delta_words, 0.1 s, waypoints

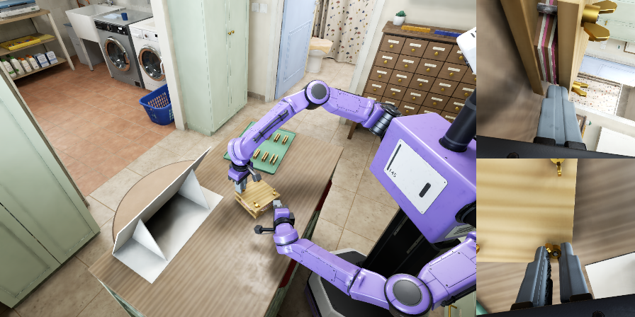R 7 792 697, 0 100 1, -64 1 -77, 14. L 149 824 641, -3 29 96, -1 -96 29, 0. Base. Camera 868, 0 67 74, 100 1 0

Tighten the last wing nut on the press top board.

R left 1 near 3 cw 1 open 12 L away 3 tipleft 1 B500500500
